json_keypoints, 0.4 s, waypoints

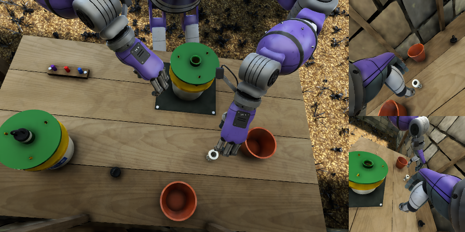R 477 -215 240, 0 0 -100, 66 75 0, 48, tips 15 15 124, 21 79 125, 4 78 125, -13 79 122. L 653 -34 170, -1 0 -100, -92 40 0, 54, tips 15 -12 124, 21 -82 125, 4 -81 125, -12 -82 122. Base. Camera 781 -251 751, -34 15 -93, 19 98 9
{"right": {"points": [477.3, -215.0, 359.5, 454.9, -240.0, 239.4, 499.9, -189.2, 239.6], "thumb": [15.0, 15.4, 124.2], "index": [21.0, 78.5, 124.9], "middle": [4.1, 78.1, 125.2], "ring": [-12.5, 78.9, 121.5]}, "left": {"points": [653.4, -33.5, 290.0, 618.7, -19.5, 170.2, 686.5, -48.7, 169.9], "thumb": [14.8, -12.5, 124.0], "index": [20.7, -81.6, 125.2], "middle": [3.7, -81.1, 124.8], "ring": [-12.4, -81.8, 121.7]}, "base": [0.0, 0.0, 0.000]}

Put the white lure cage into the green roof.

{"right": {"points": [477.2, -214.9, 359.4, 454.9, -239.7, 239.3, 499.7, -189.1, 239.6], "index": [21.0, 78.7, 125.1], "middle": [3.8, 78.6, 125.2], "ring": [-12.7, 78.8, 121.5]}, "left": {"points": [685.0, -32.2, 216.9, 650.8, -19.9, 96.7, 719.9, -46.0, 97.1], "thumb": [14.8, -12.6, 124.0], "index": [20.6, -81.5, 125.2], "middle": [3.7, -81.9, 124.8], "ring": [-12.3, -82.0, 121.7]}, "base": [-0.1, -0.1, 0.000]}
